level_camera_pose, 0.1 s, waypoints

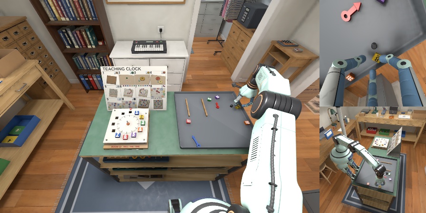R 544 637 563, -1 100 0, 93 1 37, 37, tips 0 -27 147, 23 13 147, -23 14 147. Base. Head 0 50. Camera 702, 0 77 64, 100 0 0
R636659391499600500593501537037t500500500i500500500m500500500 B500500500 E500500

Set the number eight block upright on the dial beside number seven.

R636662391500600500593500537037t500501500m500501500 E505501
